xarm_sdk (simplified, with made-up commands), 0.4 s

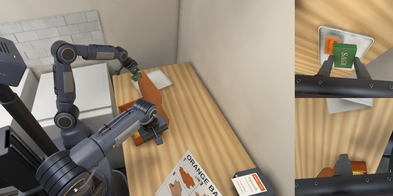R 404 -172 202, 20 1 -98, -98 0 -20, 0. L 531 369 121, 40 8 -91, -20 98 0, 48. Base. Camera 209 -587 933, 26 65 -72, 90 -43 -6
right.set_servo_cartesian([404.4, -171.9, 202.2, -168.2, 0.3, -89.8])
right.set_gripper_position(0)
left.set_servo_cartesian([530.8, 369.1, 121.0, 179.9, 24.2, -168.5])
left.set_gripper_position(374)
base.move(0.0, 0.0, 0.0)

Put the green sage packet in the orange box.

right.set_servo_cartesian([404.5, -171.7, 202.3, -168.1, 0.4, -89.8])
left.set_servo_cartesian([445.8, 330.7, 151.2, 180.0, 24.1, -172.9])
left.set_gripper_position(353)
base.move(-0.1, -0.1, 0.0)
